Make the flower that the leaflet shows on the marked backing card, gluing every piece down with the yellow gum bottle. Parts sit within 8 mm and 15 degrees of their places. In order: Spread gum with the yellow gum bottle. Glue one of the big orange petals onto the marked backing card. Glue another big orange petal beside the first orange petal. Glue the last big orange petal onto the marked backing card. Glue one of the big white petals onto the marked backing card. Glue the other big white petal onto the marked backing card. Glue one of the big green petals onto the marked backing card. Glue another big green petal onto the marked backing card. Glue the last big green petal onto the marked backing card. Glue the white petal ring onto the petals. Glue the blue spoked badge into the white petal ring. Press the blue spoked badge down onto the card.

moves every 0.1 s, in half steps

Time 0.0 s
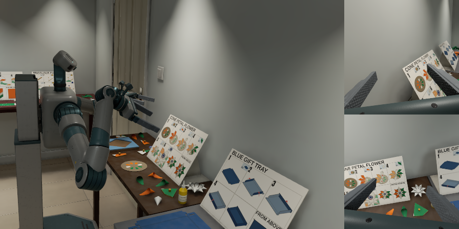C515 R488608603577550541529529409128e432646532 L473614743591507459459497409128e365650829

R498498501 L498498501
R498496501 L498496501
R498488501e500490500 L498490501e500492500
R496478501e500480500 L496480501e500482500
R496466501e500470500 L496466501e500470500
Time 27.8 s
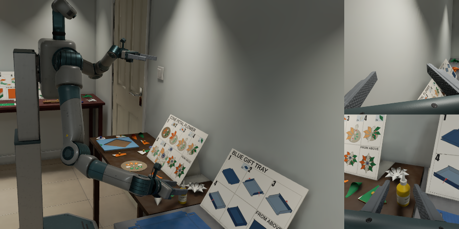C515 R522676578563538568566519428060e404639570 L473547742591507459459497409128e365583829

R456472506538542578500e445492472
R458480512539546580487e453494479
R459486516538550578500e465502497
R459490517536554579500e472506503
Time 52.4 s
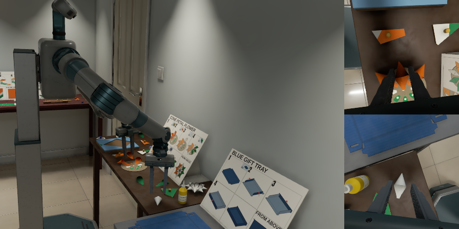C515 R497683577500599488400500500047e445568537 L450685688508600505585491552034e396633754

hold
hold
L499510504
L500524506
L498536507
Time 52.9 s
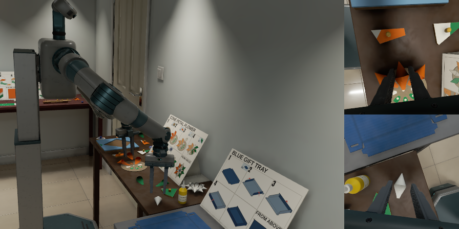C515 R497683577500599488400500500047e445568537 L450687689508600505585491552034e395634754

L497536505
L499528503
L498520501
hold
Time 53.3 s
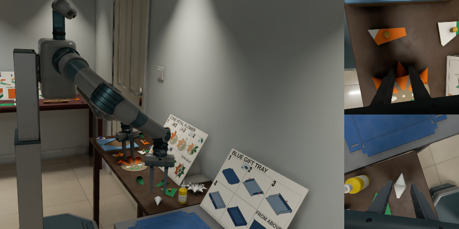C515 R497683577500599488400500500047e445568537 L450692689508600505585491552034e394635754

hold
hold
L498498501500502500507
hold
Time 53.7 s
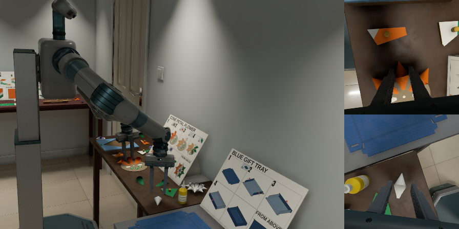C515 R497683577500599488400500500047e445568537 L450693689508600505585491552040e393635754

hold
hold
L498496501
L498488501
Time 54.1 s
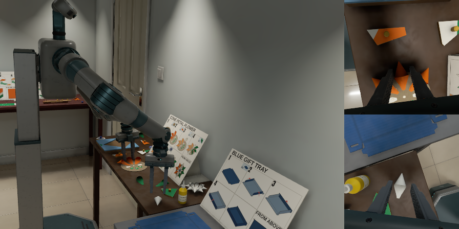C515 R497683577500599488400500500047e445568537 L450693689508600505585491551041e393635754

L499474503500498500500
L501452508498496501500
L503434522498490501500
L514434556496470499500
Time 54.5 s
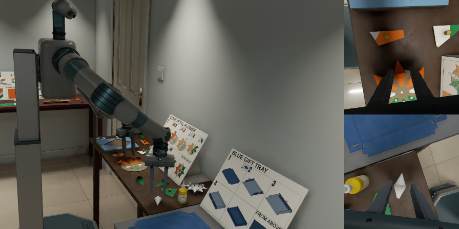C515 R497683577500599488400500500047e445568537 L450685691508600504583491555041e395634755

L523446591493446498506e492490553
L530466617489426499500e478496562
L532480624489414499500e470500556
L537492625487410500500
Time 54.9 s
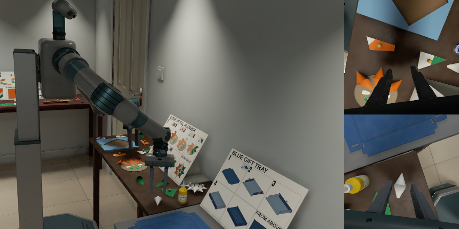C515 R497683577500599488400500500047e445568537 L456679710507600501553495585047e392633764

L540496624490408501500
L551498618490410501500
L561498610490410501500
L578498597488410502500
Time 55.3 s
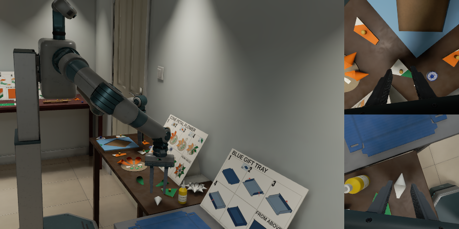C515 R497683577500599488400500500047e445568537 L465679729506600498502502600047e387634769

L592498583488410502500
L608498559490410503500
L615500542491414505500
L611506525493430504500
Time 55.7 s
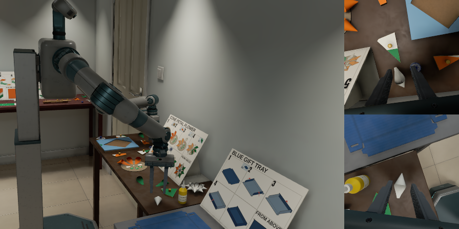C515 R497683577500599488400500500047e445568537 L483679740505600493452508587047e396630763

L597512519496450501500
L567518512499472498500
L540518508501486497500
L518512503
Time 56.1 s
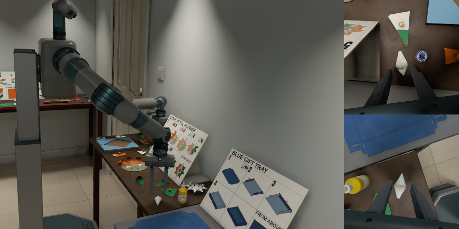C515 R497683577500599488400500500047e445568537 L494683742505600493437508577047e406623757

hold
hold
hold
L496514501
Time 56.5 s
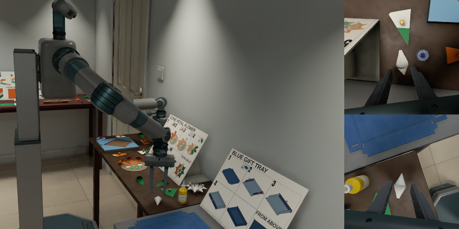C515 R497683577500599488400500500047e445568537 L495683742505600493437509577047e407623757

L494532502
L494548500
L496548499
L496540499
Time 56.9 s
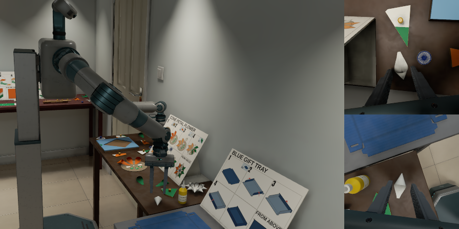C515 R497683577500599488400500500047e445568537 L495691742505600493437508577047e406624756

L498526501
L498514501
L498504501499500498485
hold
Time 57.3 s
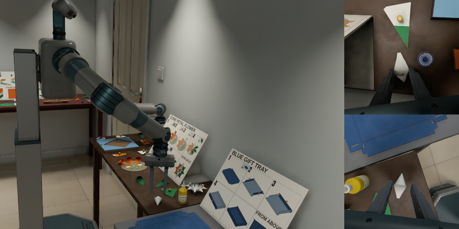C515 R497683577500599488400500500047e445568537 L495694742506600493437509577036e406624755

hold
hold
L498494501
L498486501500500500496
L496472501
